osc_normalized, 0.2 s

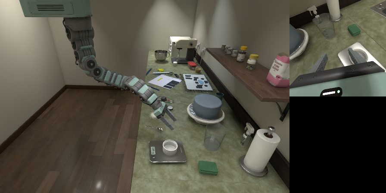R 699 -237 1069, 68 -20 -70, -28 -96 1, 77. Base. Camera 557 -1044 1727, -4 86 -50, 100 5 0

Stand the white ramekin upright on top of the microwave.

[-0.088, -0.160, -0.091, 0.000, 0.000, -0.074, -1.00, 0.000, 0.000, 0.000]
